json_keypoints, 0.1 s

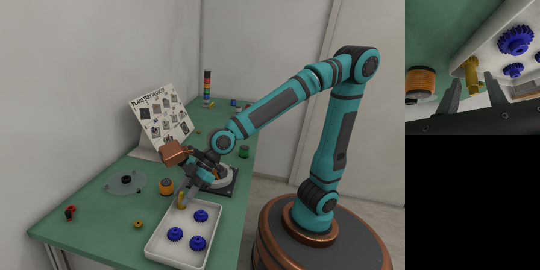R 540 466 46, 38 53 -76, -82 58 0, 40. Camera 281 969 537, 32 -85 -42, -93 -37 4
{"arm": {"points": [494.7, 403.0, 137.7, 564.3, 448.8, 46.3, 515.4, 483.5, 46.1]}}

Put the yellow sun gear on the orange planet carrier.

{"arm": {"points": [494.3, 403.3, 137.3, 558.1, 453.2, 45.8, 520.5, 479.8, 45.7]}}
